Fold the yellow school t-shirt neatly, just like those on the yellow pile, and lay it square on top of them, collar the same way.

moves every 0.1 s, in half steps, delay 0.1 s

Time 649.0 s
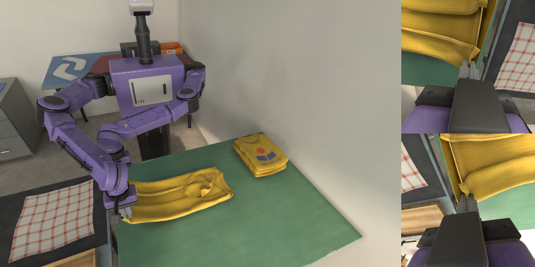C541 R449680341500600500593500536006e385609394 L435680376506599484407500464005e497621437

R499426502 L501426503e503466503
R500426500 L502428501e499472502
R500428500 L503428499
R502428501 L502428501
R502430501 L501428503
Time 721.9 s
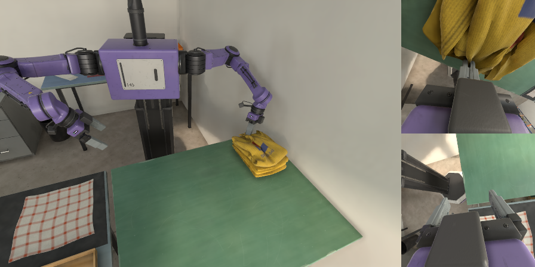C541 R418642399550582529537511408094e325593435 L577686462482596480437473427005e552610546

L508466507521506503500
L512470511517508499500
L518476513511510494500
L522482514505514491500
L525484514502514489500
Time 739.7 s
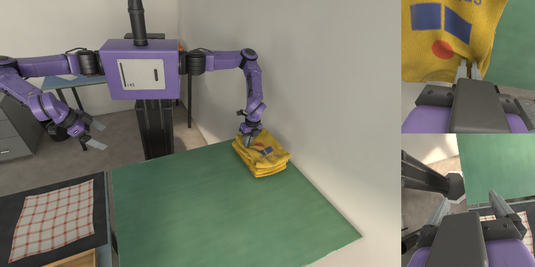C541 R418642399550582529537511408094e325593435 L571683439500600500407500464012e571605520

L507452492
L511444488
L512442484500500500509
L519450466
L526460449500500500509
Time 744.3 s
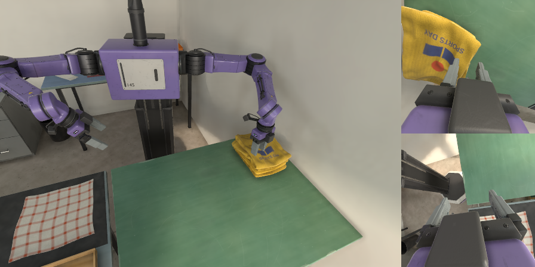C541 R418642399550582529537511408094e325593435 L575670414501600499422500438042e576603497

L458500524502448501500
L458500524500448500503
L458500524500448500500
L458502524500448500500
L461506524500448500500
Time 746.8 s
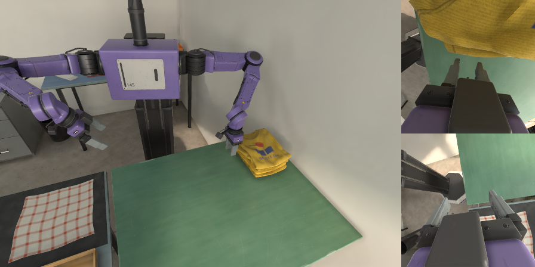C541 R418642399550582529537511408094e325593435 L550690433500600500537500407039e575604507

L506502502
L510502506
L516504509
L518502510
L516500509
L512498508
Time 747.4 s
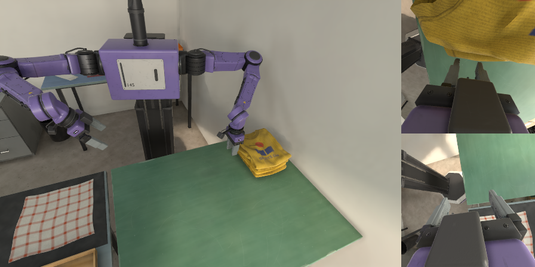C541 R418642399550582529537511408094e325593435 L552691434500600500537500407039e574604509

L510494506
L510492506
L510492506e499492507
L510492504
L510494504
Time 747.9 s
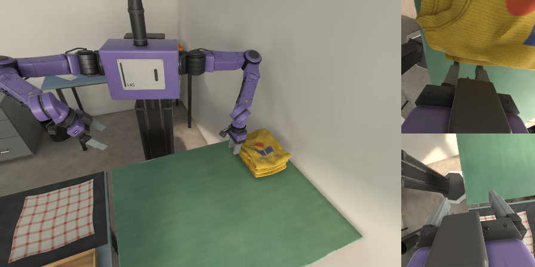C541 R418642399550582529537511408094e325593435 L555690436500600500537500407039e574604511

L510496504
L510496506
L510496506
L509496505
L510496504
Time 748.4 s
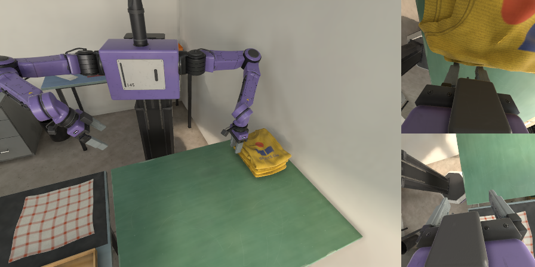C541 R418642399550582529537511408094e325593435 L557689437500600500537500407039e573603513

L510498504
L510498504
L507498504
hold
hold
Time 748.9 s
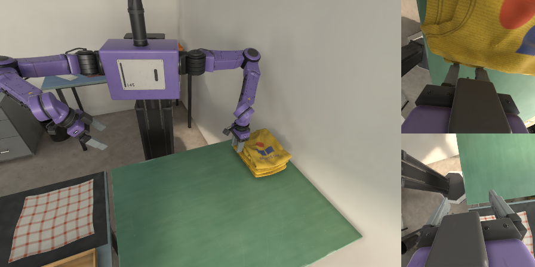C541 R418642399550582529537511408094e325593435 L559688437500600500537500407039e573603514

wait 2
L493500496
L484500494
L477498490
L474496490
L477484490
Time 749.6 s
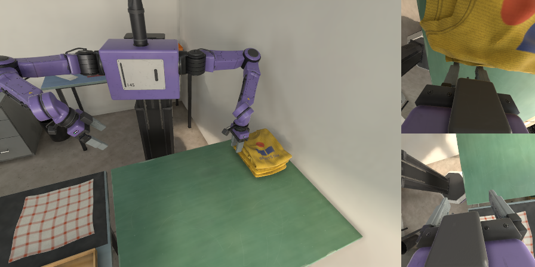C541 R418642399550582529537511408094e325593435 L557688437500600500537500407039e573603513

L479472490
L482460490
L485454490
L497442495
L511430499
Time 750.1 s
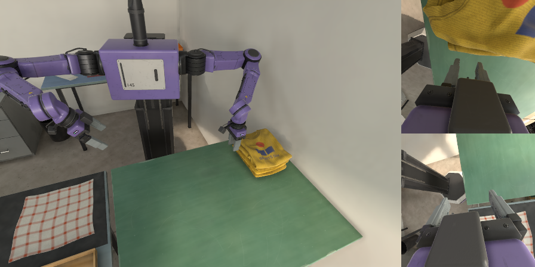C541 R418642399550582529537511408094e325593435 L553683435500600500537500407039e573603512

L523420501
L527420502
L521442503
L511468502
hold
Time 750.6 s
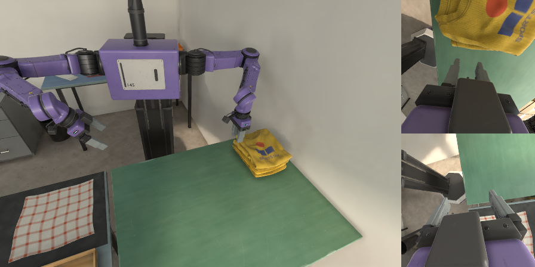C541 R418642399550582529537511408094e325593435 L556668435500600499537499407039e572603517

hold
hold
L518506500500500500513
L538510499500500500526
L557514499
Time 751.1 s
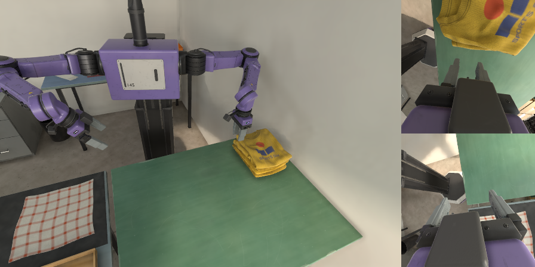C541 R418642399550582529537511408094e325593435 L557667435500600500537500407052e572603517

L561516500500500500513
L562516501
L558518500
L545526497
L530538497
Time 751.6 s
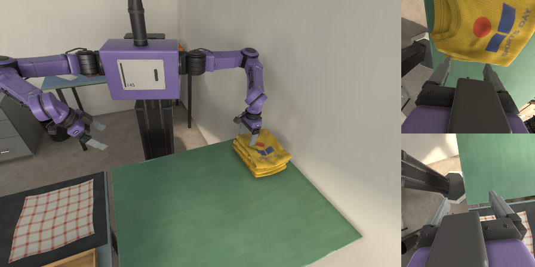C541 R418642399550582529537511408094e325593435 L569670435500600500537500407078e572603518

L517548496
L510552498
L504544498
L501536498
L498526499
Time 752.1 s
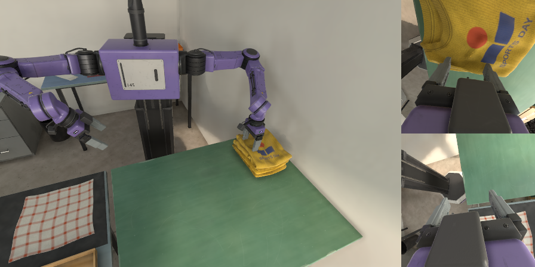C541 R418642399550582529536511408094e325593435 L573679434500600500537500407078e572603515

L496524499
L496522499
L496522499
L498516499
hold
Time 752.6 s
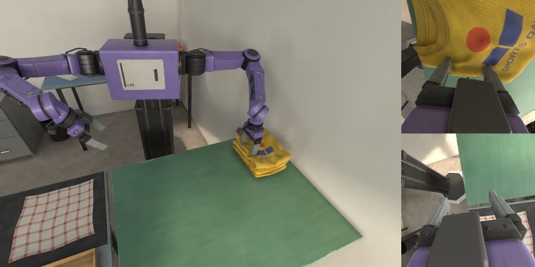C541 R418642399550582529537511408094e325593435 L572684434500600500537500407078e573604514

L500504500
hold
hold
L500490500
L500476500
L500464500
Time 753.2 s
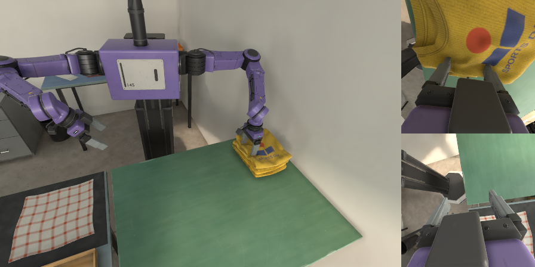C541 R418642399550582529537511408094e325593435 L572684434500600500537500407078e573604513

L502458501
L509452508501500498500
L518448516503500497500
L527446521502500494500
L531450525502500494500
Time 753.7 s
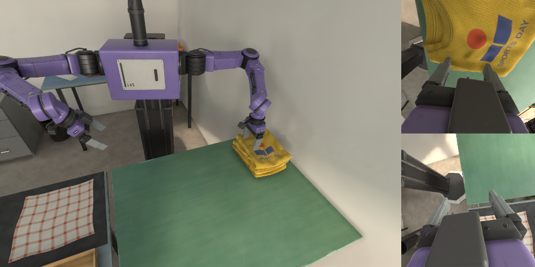C541 R418642399550582529537511408094e325593435 L574675435501600500537500407078e572603516

L545464531502500494500
L559480538504500493500
L571492543504500493500
L576498547505500491500
L577500549505500491500
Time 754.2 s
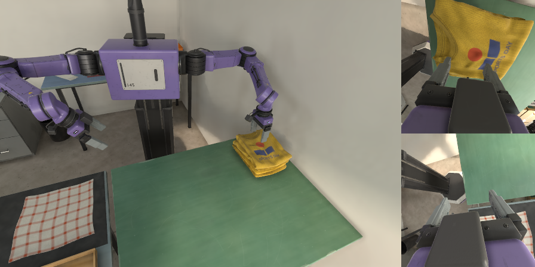C541 R418642399550582529537511408094e325593435 L584670442506600502537500407078e570603522

L576500547504500490500
L576500547504500490500
L573500545502500491500
L553500533502500494500
hold
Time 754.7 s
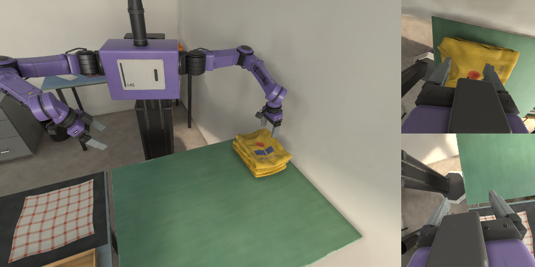C541 R418642399550582529537511408094e325593435 L599670451512599504537500407078e567603527

L510500506
hold
hold
hold
L503516500
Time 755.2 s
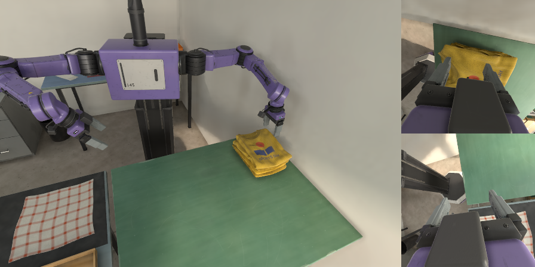C541 R418642399550582529537511408094e325593435 L602670453512599505537500407078e567603528

L504534498499500502500
L507548498499500504500
L507552498498500506500e505516488
L505546497
L503538497497500503500
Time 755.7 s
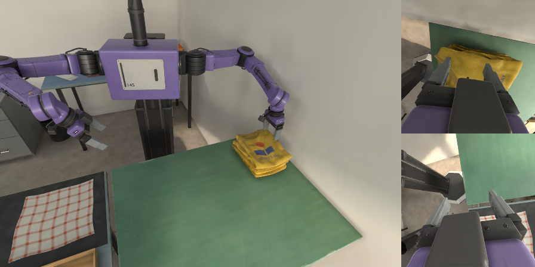C541 R418642399550582529537511408094e325593435 L603677452510599504537500407078e567604527

L498530499
L500528500499500502500
L500526500499500502500
L500526500
L498518499499500502500
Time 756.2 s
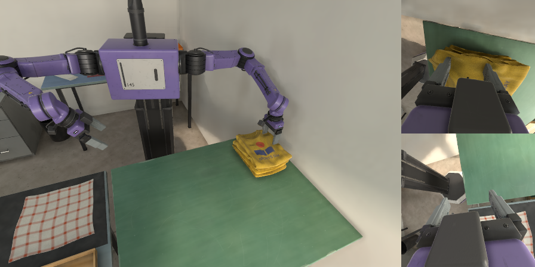C541 R418642399550582529537511408094e325592435 L603683452509600504537500407078e568606525

hold
hold
L500504500
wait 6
L500490500
L500476500
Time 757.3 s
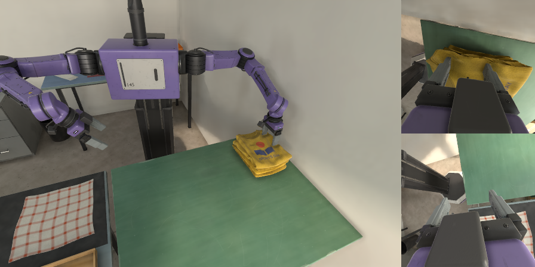C541 R418642399550582529537511408094e325592435 L603685452508600503537500407078e568606525

L500462500
L501454496
L510446474
L521442449500500500497
L526456430
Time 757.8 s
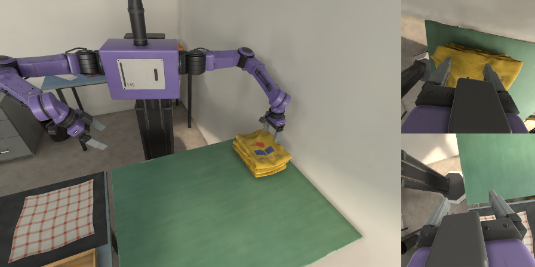C541 R418642399550582529537511408094e325592435 L604677450508600503537500407078e568605526

L529476424
L527494426500500500497
L526500427500500500500
L526502427500500500497
L526506430
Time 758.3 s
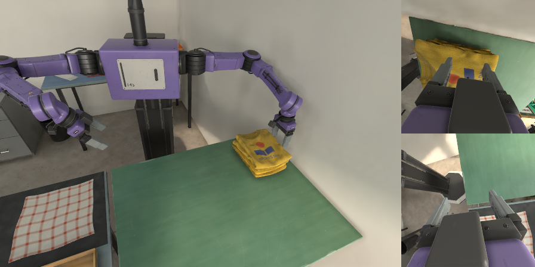C541 R418642399550582529536511408094e325592435 L609673436508600503537500407069e573604512

L522524442498500499497
L516544458
L510550477498500499497
L505544491
L501534498500500500497
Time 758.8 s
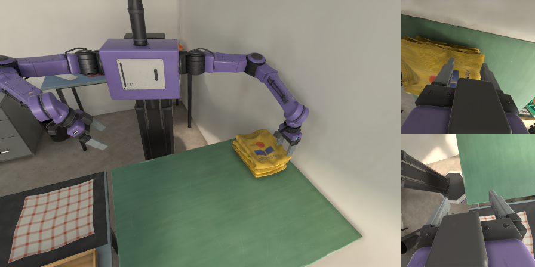C541 R418642399550582529536511408094e325592435 L613679426508600503537500407063e576603499

L502530501
L500528500500500500497
L500526500
L500518500498500499497
hold
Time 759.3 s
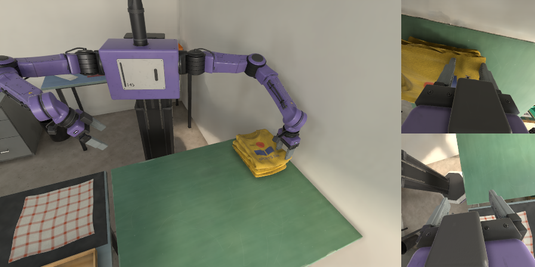C541 R418642399550582529536511408094e325592435 L613685426508600503537500407054e576604497

L500506503500500500497
hold
L500506500502500501497
hold
hold
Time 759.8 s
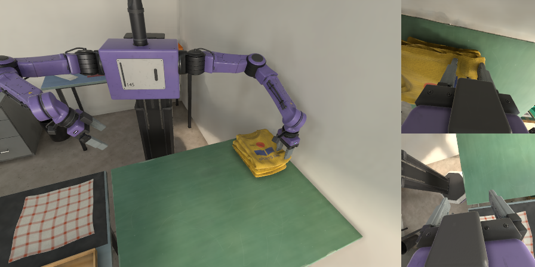C541 R418642399550582529537511408094e325592435 L613685426508600503537500407049e576604497

L502490501
L502474501
L502460501
L499452502500502500511
L490446505500508500500
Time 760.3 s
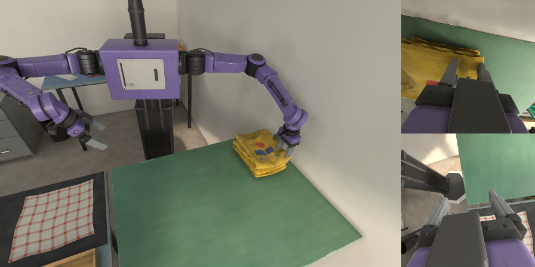C541 R418642399550582529537511408094e325592435 L613681426508600503537500407049e576604498

L482440511500516500521
L478436516503522500500
L477434517503526500504
L474438520503532503500
L472444523503538503504
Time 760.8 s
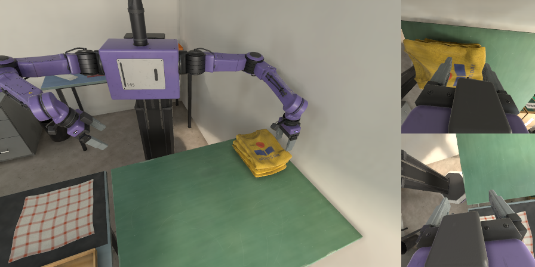C541 R418642399550582529537511408094e325592435 L610669428508600503525501403074e575603504

L469448529503544503500
L468450531503548503504
L468450531505550504500
L468452531505550504504
L469452529505550504500
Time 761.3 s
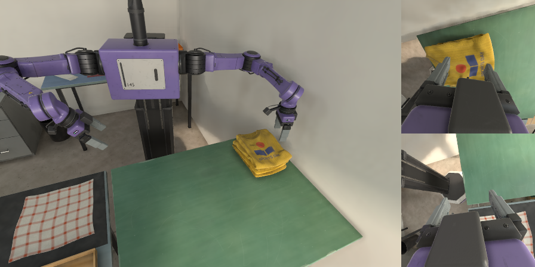C541 R418642399550582529537511408094e325592435 L603658434508600502494502400086e573604512

L469452529503548505504
L469450529503548505500
L468450531503548503504
L468452531503550503500
L469454529503548503500
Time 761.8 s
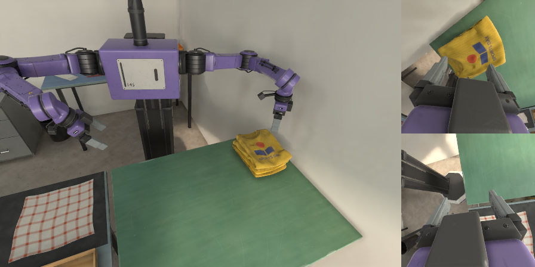C541 R418642399550582529537511408094e325592435 L597649439506600501461504408094e571605518

L477466520503534503500
hold
hold
L499500502502502501500
hold
